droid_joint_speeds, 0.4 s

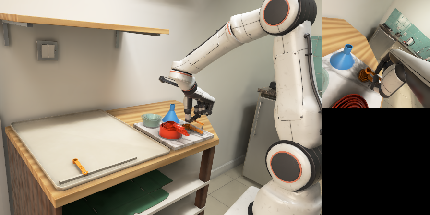R joints 14 12 113 -72 67 92, 531 -281 944, 0 -12 -99, -4 -99 12, 0, tips 25 52 154, 26 79 156, 9 63 94, -15 60 84, -31 58 76. Torso joints 467. Base. Camera -15 648 1328, 60 -75 -30, -76 -64 9

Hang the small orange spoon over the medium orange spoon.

[-0.04, 0.02, 0.04, -0.12, 0.04, 0.09, 1.00, 0.000, 0.000, 0.000, 0.000, 0.000, 0.000, 0.000, 0.000, 0.000, 0.000, 0.000, 0.000, 0.000, 0.000, 0.000, 0.000, 0.000, 0.000, 0.000]
